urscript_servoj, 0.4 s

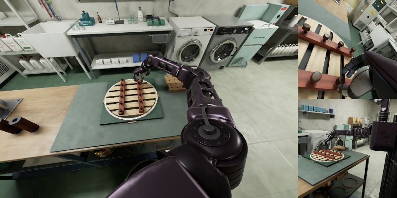R joints 60 57 -60 72 90 -55 -26, 578 -327 99, 0 1 -100, 85 52 1, 24, tips 13 20 104, 20 57 105, 5 57 105, -9 35 48, -18 34 44. Torso joints 636. Base. Head -38 52. Camera 111 -50 571, 49 -38 -78, -62 -78 0
servoj([1.0542, 1.0022, -1.0426, 1.2542, 1.5713, -0.9653, -0.4573])
rq_move(179)
set_thumb([0.013, 0.020, 0.104])
set_index([0.020, 0.057, 0.105])
set_middle([0.005, 0.057, 0.105])
set_ring([-0.009, 0.035, 0.048])
set_little([-0.018, 0.034, 0.044])
set_torso([0.636])
set_base([0.000, 0.000, 0.0000])
set_head([-0.6682, 0.8996])

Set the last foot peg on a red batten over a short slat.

servoj([0.9929, 1.1631, -1.0161, 1.3853, 1.5783, -0.9256, -0.3618])
rq_move(174)
set_thumb([0.013, 0.019, 0.104])
set_index([0.020, 0.058, 0.105])
set_middle([0.005, 0.059, 0.105])
set_ring([-0.009, 0.034, 0.054])
set_little([-0.018, 0.033, 0.048])
